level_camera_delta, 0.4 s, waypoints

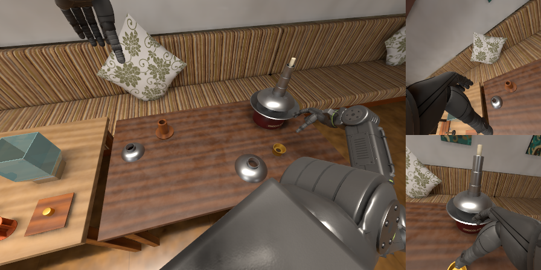R 398 481 465, -54 83 13, 22 -1 98, 77, tips 12 -6 105, 20 85 105, 5 84 105, -9 34 55, -18 33 50. L -171 124 315, 0 100 0, 58 0 -81, 81, tips 13 10 103, 18 -89 104, 3 -90 105, -11 -90 102, -24 -88 86. Camera 668, 0 77 64, 100 0 0

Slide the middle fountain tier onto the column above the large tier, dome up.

R376575399499461501500t500500500i500499500m500499500r500500500l500500500 L500500500500500500500
